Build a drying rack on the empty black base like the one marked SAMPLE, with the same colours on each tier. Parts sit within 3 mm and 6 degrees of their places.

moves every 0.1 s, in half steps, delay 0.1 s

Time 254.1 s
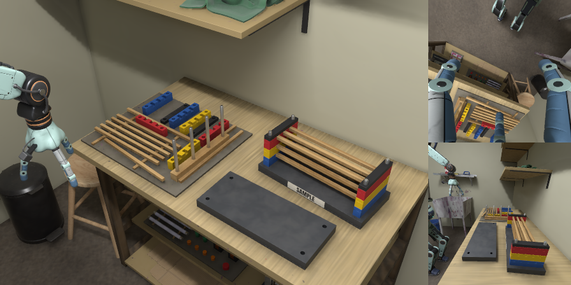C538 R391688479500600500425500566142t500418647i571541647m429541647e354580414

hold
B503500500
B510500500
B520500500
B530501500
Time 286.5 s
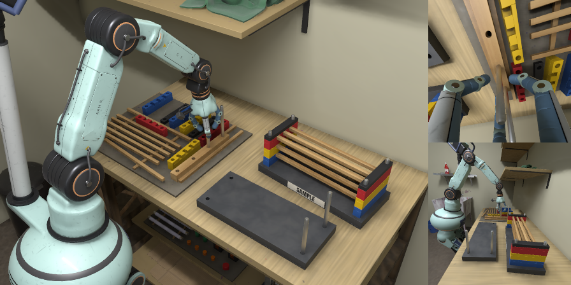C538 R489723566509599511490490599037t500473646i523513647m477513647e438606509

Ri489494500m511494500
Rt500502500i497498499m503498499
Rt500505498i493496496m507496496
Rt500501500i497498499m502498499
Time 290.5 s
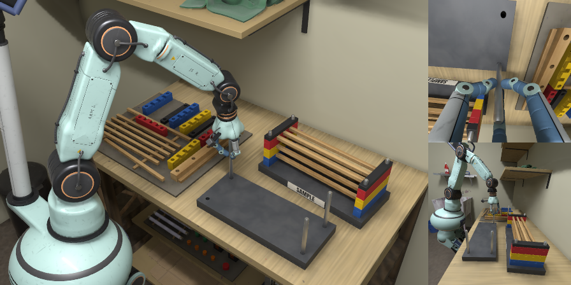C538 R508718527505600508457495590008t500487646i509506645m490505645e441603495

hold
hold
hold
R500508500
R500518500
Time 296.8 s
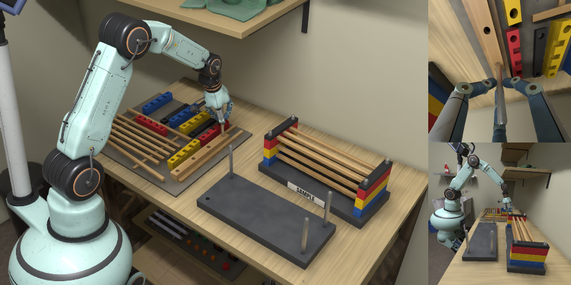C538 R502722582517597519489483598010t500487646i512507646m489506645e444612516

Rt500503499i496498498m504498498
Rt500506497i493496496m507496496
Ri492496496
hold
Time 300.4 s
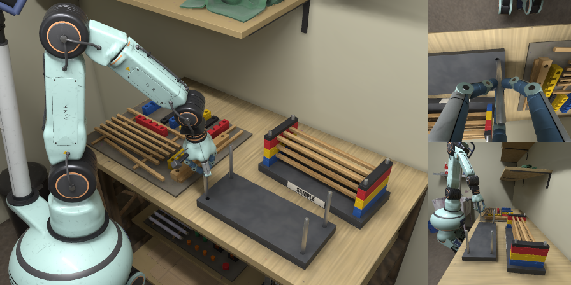C538 R489714503510598517470487594008t500488645i511506645m490505645e419594485

R502506500
R504510499498500498500
R502512500
R500510500
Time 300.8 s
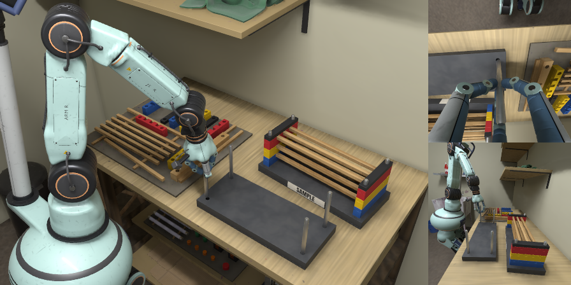C538 R489716503510598516470488595008t500488645i511506645m490505645e420594485

R500514498
R500518498
R500514500
hold
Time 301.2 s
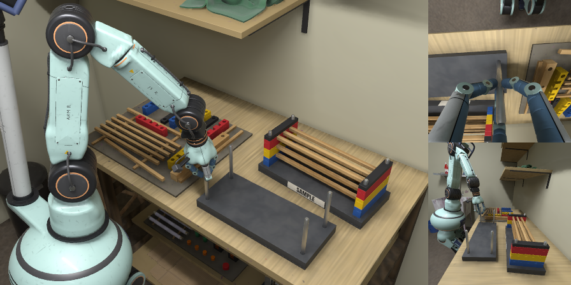C538 R489719503510598515470488595008t500488645i511506645m490505645e423595486

hold
hold
R502508500
R500518500
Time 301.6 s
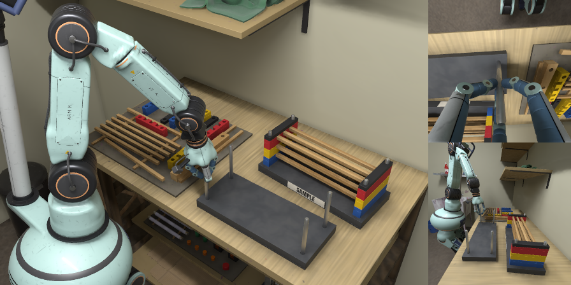C538 R489720503510598516470488595008t500488645i511506645m490505645e423595486

R500522500
R500518500
hold
hold
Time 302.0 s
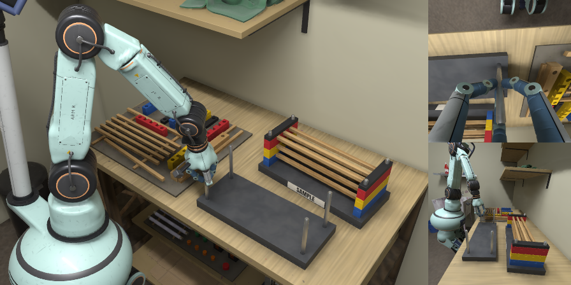C538 R489723503510598516470488595008t500488645i511506645m490505645e426596487

hold
R500502500
Ri495496498m504498499
Rt500502499i498499499m501499499
Rt500499500i501501500m499501500
Rt500496500i503501500m497501500
Rt500494500i505502500m496502500
Rt500491501i508504501m492505501
Ri506504501
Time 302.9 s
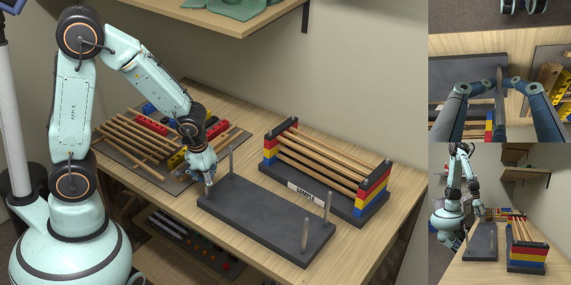C538 R489723503510598516470488595016t500483645i514508645m487507645e426596487

hold
R500496500t500494501i505504501m494504501
R500476500t500494500i505503500m494503500
R500452500i505503500m495503500
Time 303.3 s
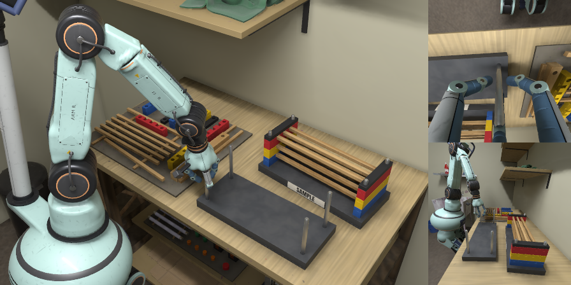C538 R489721503510598516470488595035t500474647i521513646m478512646e425595486

R500432500
R500424500
R500434500
R500452502
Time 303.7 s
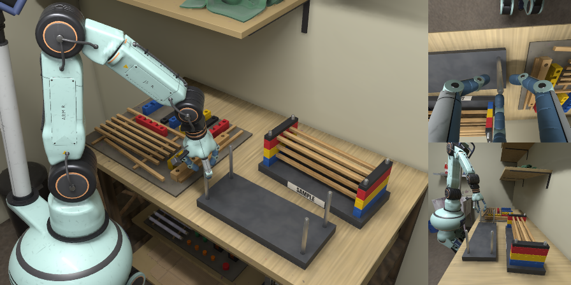C538 R489706503511598515470488595040t500472646i524514646m476514646e413593484

R502474502
hold
hold
hold
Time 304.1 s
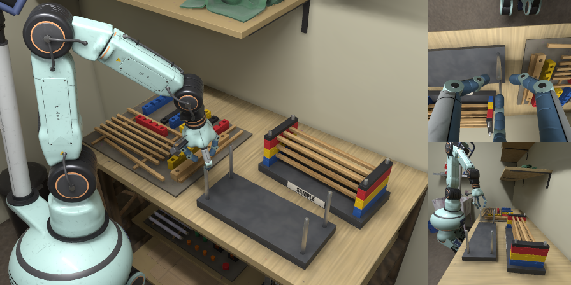C538 R489703503510598515470488595040t500472646i524514646m476514646e411593483

hold
hold
R496488517500496500500t500497500i502501500m498501500
R493476539498492500500
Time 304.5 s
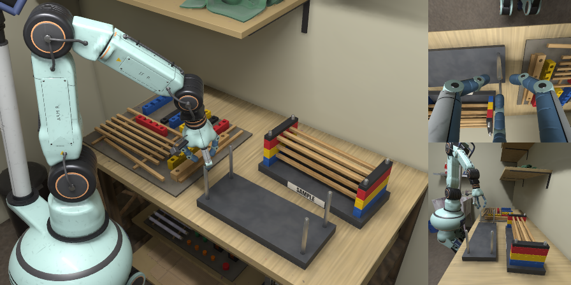C538 R489703504510598515469488594041t500472646i524514646m476514646e411593483

R486484568496488501500
R483502591494486501500
R483514603494484501500
R481522603496484502500
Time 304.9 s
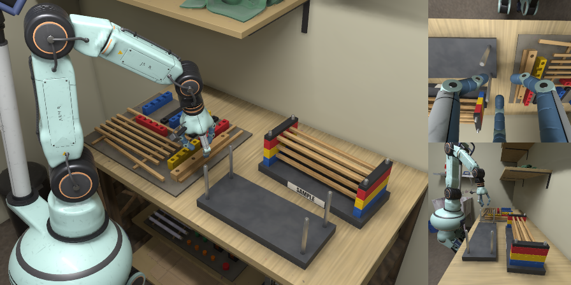C538 R486701522509599512460493591045t500469646i526515646m474515646e414593483

R477528606496484502500
R479532601496486501500
R477534604498486500500
R478534600498488502500
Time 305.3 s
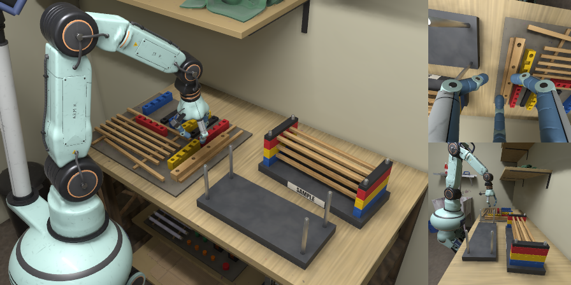C538 R482707542507599509451496587045t500469646i526515646m474515646e424596491

R478534600498488502500
R477536602498488500500
R476536600498488500500
R476534600498486502500
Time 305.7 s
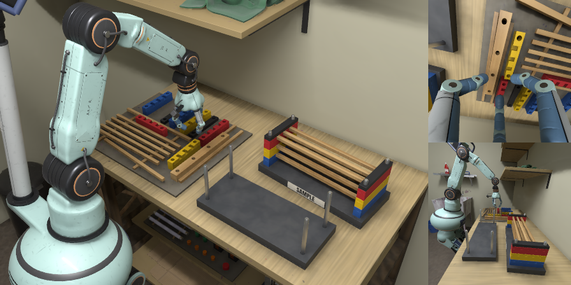C538 R477714564506600507443497582045t500469646i526515646m474515646e431602505

R477532602498486502500
R477530604498486502500
R477526604498486502500
R477524602498486500500
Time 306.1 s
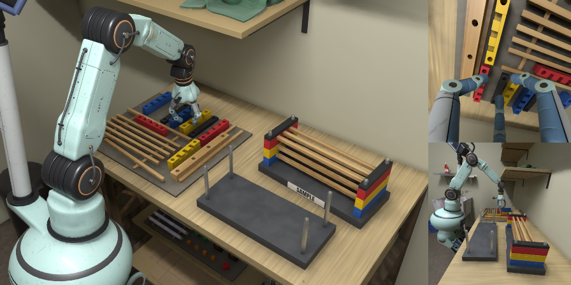C538 R472721586503600505435499576045t500469646i526515646m474515646e435612521

R477522604496486501500
R477520606496486502500
R479518601498486502500
R480520593498486502500
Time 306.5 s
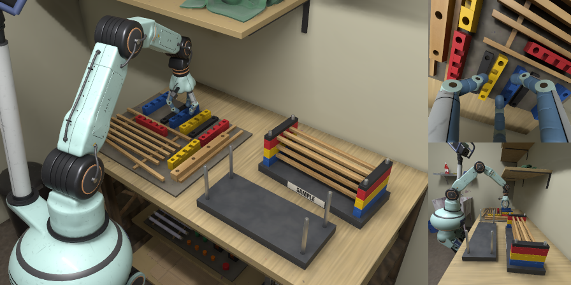C538 R467726609502600501428500569045t500469646i526515646m474515646e436626537

R485520570498488502500
R490520546
R497512521502498500500
R499504506
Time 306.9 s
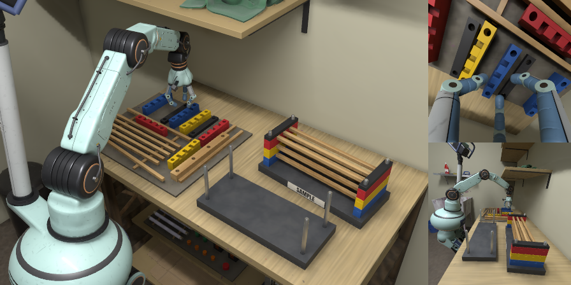C538 R463730622501600500423501564045t500469646i526515646m474515646e436636545

hold
hold
R498522498
R496542497
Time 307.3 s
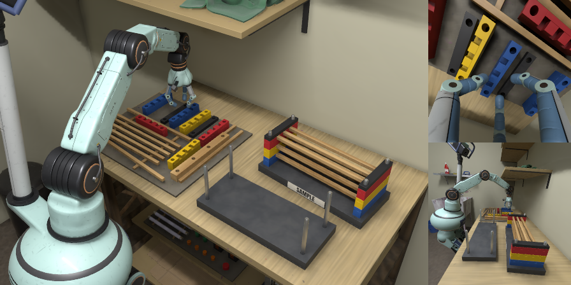C538 R463732622501600500423500564045t500469646i526515646m474515646e436637546

R496548499
R498544498
R500542498
R500536500502500500500
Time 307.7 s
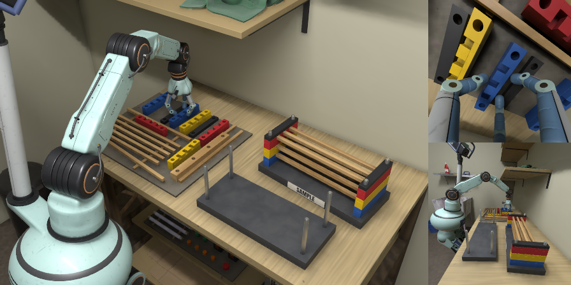C538 R463743622501600500423500564045t500469646i526515646m474515646e437640548

R500520500
hold
R500500500
Rt500505500i496498500m504498500
hold
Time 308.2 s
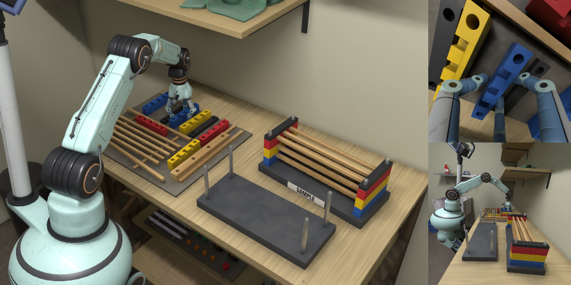C538 R463744622501600501423500564045t500469646i526515646m474515646e437641548

Ri496498500m504498500
Rt500505500i496498500m504498500
Ri496498500m504498500
Rt500499500i496498500m504498500
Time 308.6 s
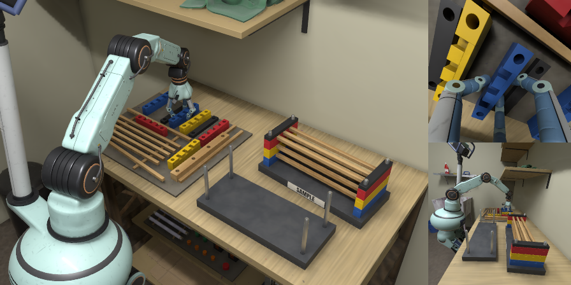C538 R463744622501600501423500564034t500475647i521513647m479513647e437641548

Rt500499500i496497500m499500500
Ri496497500
Ri496497500m498500500
Ri500499500m500499500
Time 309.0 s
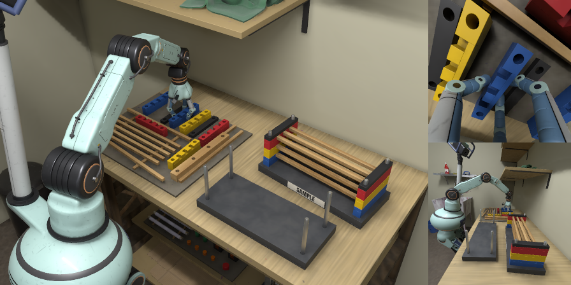C538 R463744622501600501423500564033t500473647i518511647m479513647e437641548

Rt500505498i496497498m505497498
Rt500509497i493495496m510495496
R500498500t500510496i490493494m511493495
R500486500m508494497
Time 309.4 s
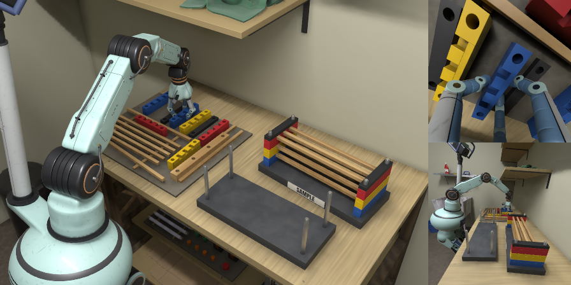C538 R463744622501600501423500564025t500475646i514511645m484511645e437641548

R500470500t500510496i494493496m504494498
R500460500t500510497i496493498m502495499
R500456500i497492498
R500460500
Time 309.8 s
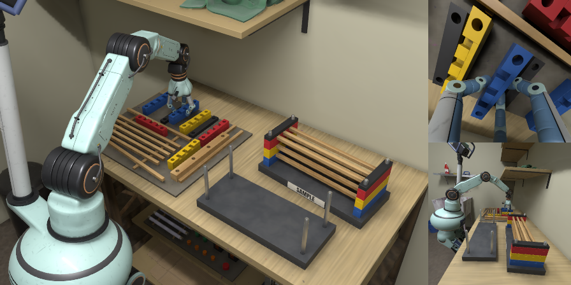C538 R463736622501600501423500564023t500475647i512510645m486510645e437638546

R500472500m501494498
R500486500t500509496i494494496m505495497
hold
hold
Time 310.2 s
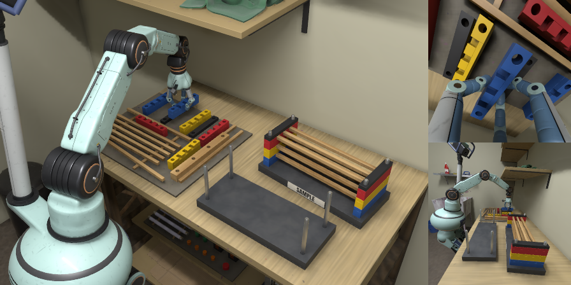C538 R463733622501600501423500564023t500475647i512510645m486510644e436636545

hold
R506486481
R511474456500502500500i496493498m503495498
R517468427500504498500
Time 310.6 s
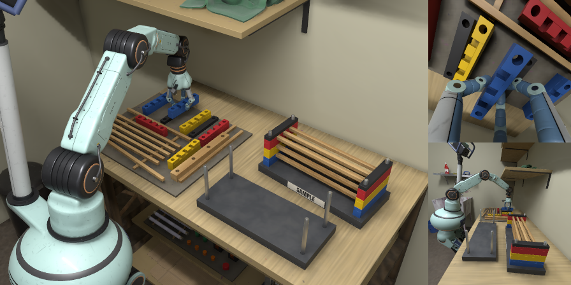C538 R463731619501600501423500564022t500475646i511510644m487510644e436632542

R522468406498504498500
R523468396498504498500
R525470394498504498500
R525468396498504498500
